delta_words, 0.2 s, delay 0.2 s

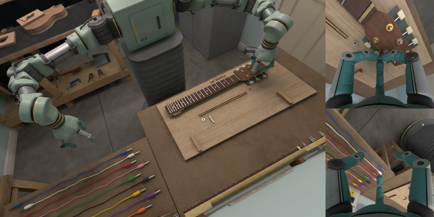R -445 574 244, 0 100 0, 70 0 71, 80, tips 0 -48 147, 42 24 147, -42 24 147. L 391 658 595, -1 100 0, -23 0 97, 9, tips 0 13 132, 11 -6 132, -11 -6 132. Base. Camera 739, -14 84 52, 99 16 0

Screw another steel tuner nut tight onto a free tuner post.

R right 0 tipaway 0 close 1t500500500i500500500m500500500 L right 45 down 3 away 34 ccw 18 close 9t500498500i498501500m503501498 B500500500
